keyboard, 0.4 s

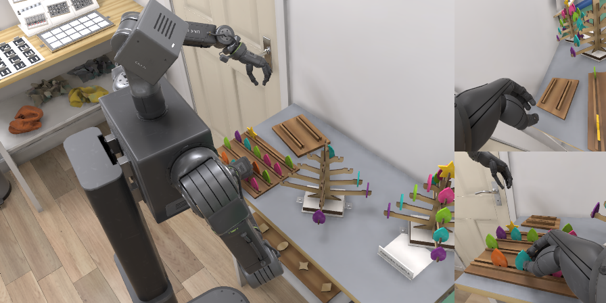R -114 1096 1083, -29 71 64, 87 -8 48, 0, tips 12 35 103, 18 48 106, 2 47 106, -10 61 102, -23 63 92. L -11 958 1341, 8 98 -19, -99 11 10, 14, tips 10 -28 104, 18 -55 105, 3 -54 105, -10 -61 102, -23 -63 92. Base. Camera 1139, -9 69 72, 99 13 0

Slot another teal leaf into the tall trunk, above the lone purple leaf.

R> d1 r16 s1
